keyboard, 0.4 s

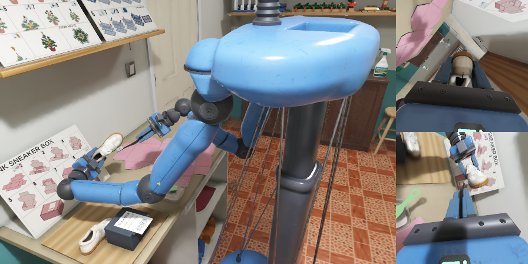R -257 542 1013, -83 53 -16, -55 -77 33, 10. L -443 608 995, 16 -1 99, -55 -83 8, 45. Base. Camera 807, -1 46 89, 100 3 0

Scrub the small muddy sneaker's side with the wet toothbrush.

R> d12 r2 s1 x10 L> x10
